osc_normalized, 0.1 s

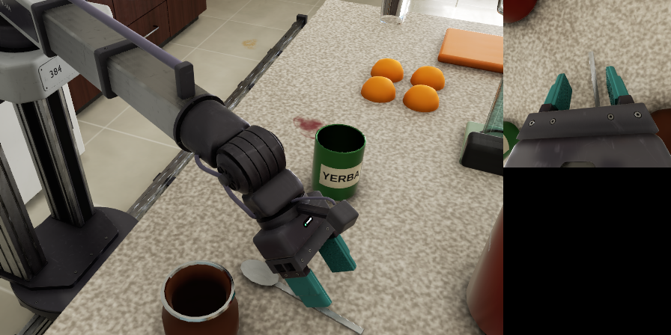R 854 -355 53, 64 -13 -76, -20 -98 0, 57. Camera 927 -767 573, -31 71 -64, 92 40 0

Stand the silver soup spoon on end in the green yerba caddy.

[0.000, 0.000, 0.000, 0.000, 0.000, 0.000, -0.21]
